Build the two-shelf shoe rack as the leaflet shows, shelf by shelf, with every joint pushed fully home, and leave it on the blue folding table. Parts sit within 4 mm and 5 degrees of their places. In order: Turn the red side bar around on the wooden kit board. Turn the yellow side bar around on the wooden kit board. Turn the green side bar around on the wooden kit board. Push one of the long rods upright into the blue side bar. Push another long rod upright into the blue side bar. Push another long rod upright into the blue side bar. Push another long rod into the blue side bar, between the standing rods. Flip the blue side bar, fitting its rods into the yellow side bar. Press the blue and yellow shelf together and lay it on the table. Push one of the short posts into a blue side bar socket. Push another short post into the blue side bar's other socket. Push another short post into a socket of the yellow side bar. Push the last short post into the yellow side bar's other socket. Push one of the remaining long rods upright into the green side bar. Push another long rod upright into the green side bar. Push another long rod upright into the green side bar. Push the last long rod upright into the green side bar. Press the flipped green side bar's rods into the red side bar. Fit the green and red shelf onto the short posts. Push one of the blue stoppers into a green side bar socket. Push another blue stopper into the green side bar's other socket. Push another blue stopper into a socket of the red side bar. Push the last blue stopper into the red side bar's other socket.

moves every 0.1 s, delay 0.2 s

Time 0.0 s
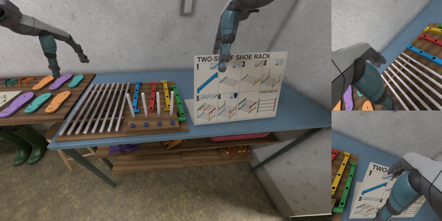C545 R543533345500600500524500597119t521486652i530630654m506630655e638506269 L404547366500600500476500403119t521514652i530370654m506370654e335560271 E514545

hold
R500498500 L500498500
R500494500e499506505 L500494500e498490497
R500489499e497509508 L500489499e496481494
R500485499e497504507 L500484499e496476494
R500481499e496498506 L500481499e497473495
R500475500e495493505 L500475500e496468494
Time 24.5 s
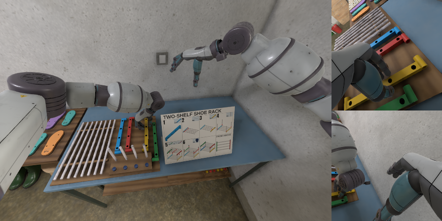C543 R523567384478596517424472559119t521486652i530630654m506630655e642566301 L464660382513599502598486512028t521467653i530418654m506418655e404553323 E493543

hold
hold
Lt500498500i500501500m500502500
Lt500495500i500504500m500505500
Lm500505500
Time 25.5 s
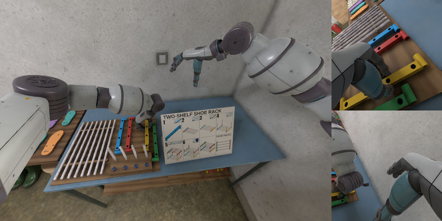C543 R523567384478596517424472559119t521486652i530630654m506630655e642566301 L464662382513599502598486512021t521465653i530424655m506423655e404554324 E493543

Lt501484496i500507498m500505498
Li499508498
Lm501506498
hold
hold
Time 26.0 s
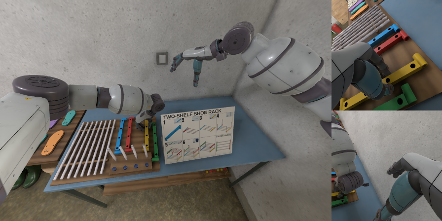C543 R523567384478596517424472559119t521486652i530630654m506630655e642566301 L464662382513599502598486512018t522461653i530423655m505423655e404554324 E493543

L500496500
L500490500
L500481500500499499500
L499476499499498499500
L498478499499494500500
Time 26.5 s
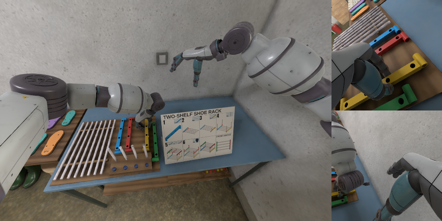C543 R523567384478596517424472559119t521486652i530630654m506630655e642566301 L464658382514599502598486513017t522461653i529423655m506423655e403551323 E493543

L499484498500489500500
L499491497500485500500
L498496497499482500500
L497498497499481500500
L497498497500481500500
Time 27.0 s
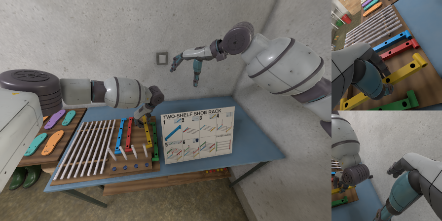C543 R523567384478596517424472559119t521486652i530630654m506630655e642566301 L463651381514599505593486534017t522461653i529423655m506423655e402550323 E493543

L497498496500481500500
L497498496499481500500
L497498496499481500500
L498497497500481500500
L497498497500481500500e497501498
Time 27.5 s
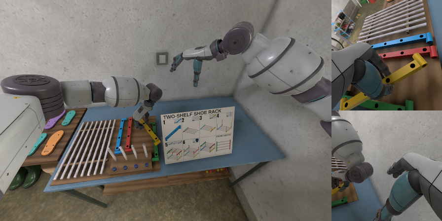C543 R523567384478596517424472559119t521486652i530630654m506630655e642566301 L461649379511599509575486565017t522461653i529423655m506423655e401553322 E493543

L497499496500482500500
L498499498500489500500
hold
L501500500499500500500
hold
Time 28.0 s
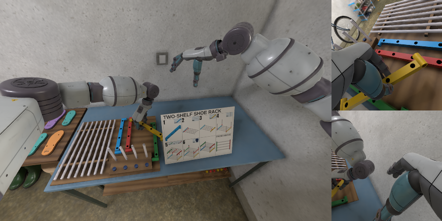C543 R523567384478596517424472559119t521486652i530630654m506630655e642566301 L460649378508599512557486581017t522461653i529423655m506423655e400554322 E493543

L500500499500499500500
L499499498500492500500
L498499497500485500500
L497500497500481500500
L497501497500481500500
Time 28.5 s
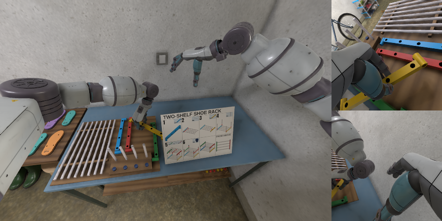C543 R523567384478596517424472559119t521486652i530630654m506630655e642566301 L460649377506599512547486587017t522461653i529423655m506423655e399555321 E493543

L498500497500481500500
L497500496500481500500
L497500496500481499500i500509497m500506498
L498500497500481499500
L497500497499481500500
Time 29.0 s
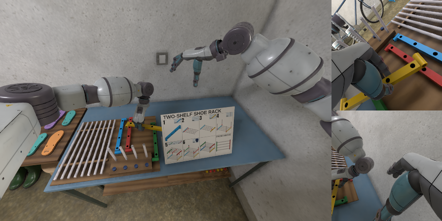C543 R523567384478596517424472559119t521486652i530630654m506630655e642566301 L458649375502599514513486598017t522461653i529423655m506423655e394558318 E493543

L497500497500481500500
L498500496500481499500
L498500496500481499500
L497500496500481500500
L497500497500481500500e487499492
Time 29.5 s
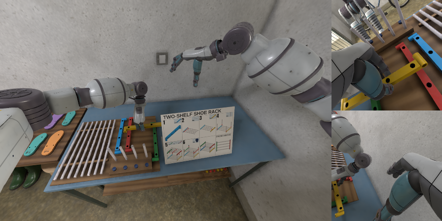C543 R523567384478596517424472559119t521486652i530630654m506630655e642566301 L457649373497599514477486596017t522461653i530424654m506423655e388560315 E493543

L498500497500481499500
L498500497500481499500
L497500497500481500500
L497499497500481500500
L497500497500481499500
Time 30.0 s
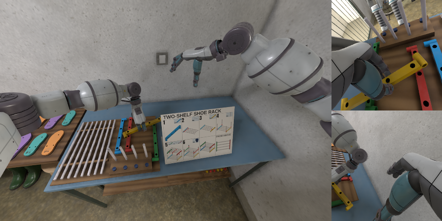C543 R523567384478596517424472559119t521486652i530630654m506630655e642566301 L455649372492599512444486582017t522461653i530424654m506423655e381560310 E493543

L497501497500481499500
L497501497500481500500
L498501497500481500500
L497502497500481499500
L497503496501482499500
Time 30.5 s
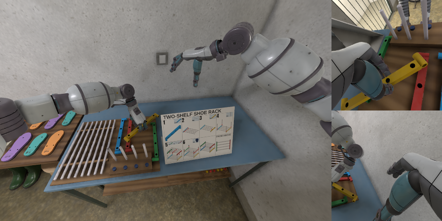C543 R523567384478596517424472559119t521486652i530630654m506630655e642566301 L454650370488599508419486557017t522461653i530424654m506423655e373561304 E493543

L497503496501481500500
L498503497500481500500e486496489
L497503497500481499500
L497503497500481499500
L497502497500481500500
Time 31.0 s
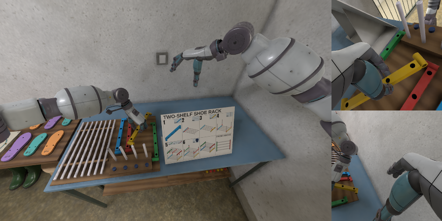C543 R523567384478596517424472559119t521486652i530630654m506630655e642566301 L452651368486599503404486524017t522461653i530424654m506423655e366560298 E493543

L497503497500482500500
L497506497501483500500
L498509498501485499500
L498515498501490499500
L499520499500495500500
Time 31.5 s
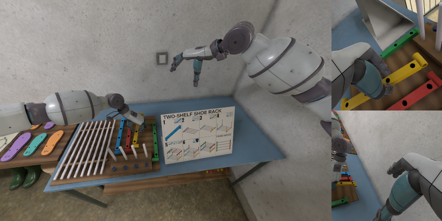C543 R523566384478596517424472559119t521486652i530630654m506630655e642566301 L451654366486599499401486492017t522461653i530424654m506423655e360559292 E493543

L500520499
L501515500
L500509500
L500505500t500491498i500506498m500504498
L499503500t500497499i500502499m500501499
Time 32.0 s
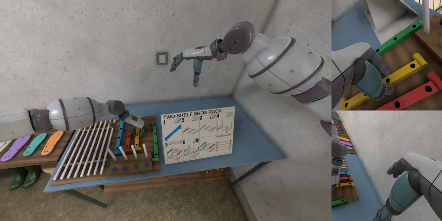C543 R523566384478596517424472559119t521486652i530630654m506630655e642565301 L451662366486599498402486487017t522461653i530424654m506424655e361563292 E493544

Lt500500499i500499500m500499500
Lt500500499
Li500499500m500498501
Lt500501500i500499500
Lt500502500i500496500m500496500
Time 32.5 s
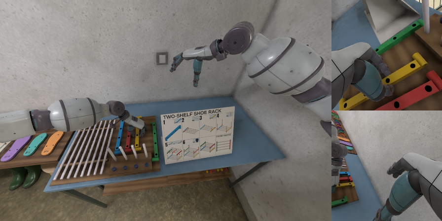C543 R523566384478596517424472559119t521486652i530630654m506630655e642566301 L450663366486599498402486487021t522464653i530423654m506422655e361563292 E493543

Lt500503500i500495500m500496500
L500501500m500496500
Lt500500501i500495501m500497500
Lt500499500
Lt500499500m500498501
Lm500499501
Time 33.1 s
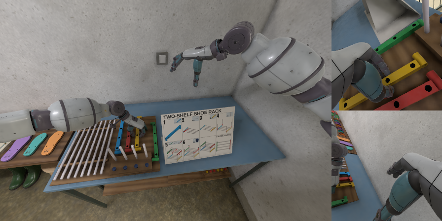C543 R523566384478596517424472559119t521486652i530630654m506630655e642566301 L450663366486599498402486487026t521466653i530420654m506418654e361563292 E493543

L500500500m500500501
L500495500i500497501e499494500
L501488499m500501500e498490500
L507479498501500499500i500500501m500500499
L515475494i500501500
L527478489500500498500t500501501
